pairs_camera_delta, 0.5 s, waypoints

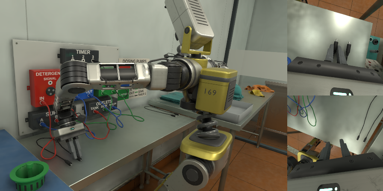R 171 -106 1266, -37 93 1, 14 4 99, 30. L -270 242 798, 32 94 -10, -63 13 -77, 11. Base. Camera 460, 8 -97 -24

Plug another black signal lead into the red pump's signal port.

L: position x=+15 y=-24 z=-17 grip=-11 | base forward=+0 left=+0 turn_left=+0.0
